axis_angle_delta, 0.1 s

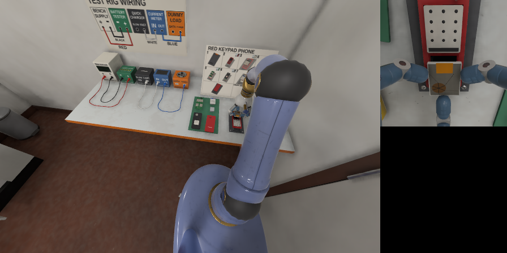R 518 -103 40, 0 0 -100, 59 80 -1, 38, tips 0 -28 133, 24 16 132, -21 12 130. Base. Camera 12 155 618, 57 3 -82, 5 -100 0

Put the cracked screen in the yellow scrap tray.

position: 0.3 -1.2 1.8; rotation: -0.16 -0.99 0.00 3.7; gripper: 2.3; thumb: 0.0 0.4 -0.2; index: -0.4 -0.5 -0.2; middle: 0.1 -0.1 0.0
